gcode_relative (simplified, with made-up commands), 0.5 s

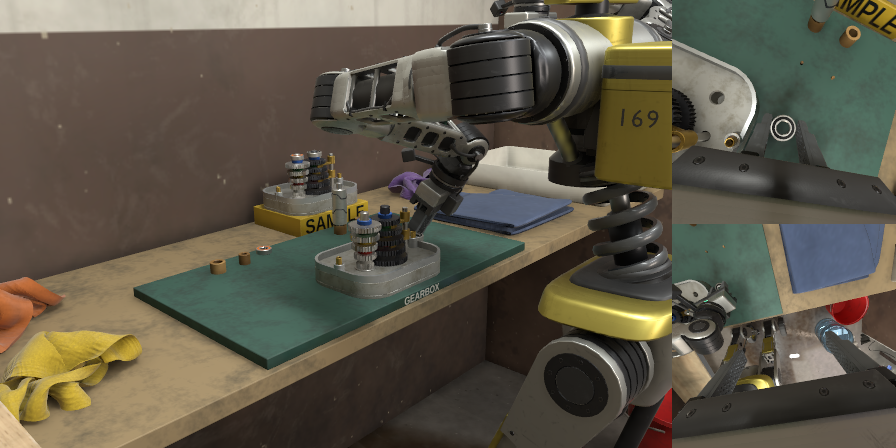R 280 -270 1139, 0 0 -100, 0 -100 0, 110. L 398 -78 857, 49 10 -86, 20 -98 0, 34. Base. Camera -356 856 1228, 69 -66 -28, -70 -72 -3

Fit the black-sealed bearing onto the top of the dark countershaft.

T2 G91 G1 X-9.6 Y5.6 Z109.4 A-0.2 B0.0 C-2.2 S0.0
